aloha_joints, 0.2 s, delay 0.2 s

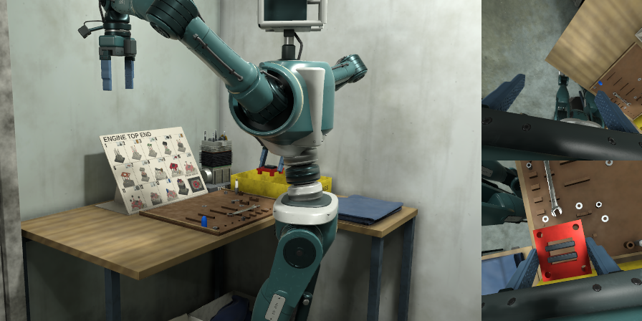R joints 65 134 -104 133 -70 49 -85, 143 -405 968, 16 38 -91, 92 -39 0, 71. L joints 142 42 -118 94 126 -98 44, 429 231 1283, 0 0 -100, 0 -100 0, 110. Torso joints 479. Base. Camera -189 1443 1330, 23 -96 -18, -97 -24 2
[2.473, 0.741, -2.062, 1.632, 2.207, -1.710, 0.773, 1.00, 1.137, 2.331, -1.821, 2.323, -1.218, 0.849, -1.490, 0.65, 0.479, 0.000, 0.000, 0.000]

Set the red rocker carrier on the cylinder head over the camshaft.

[2.473, 0.741, -2.062, 1.631, 2.208, -1.710, 0.772, 1.00, 1.144, 2.236, -1.489, 2.135, -1.029, 1.104, -1.409, 0.56, 0.479, 0.000, 0.000, 0.000]
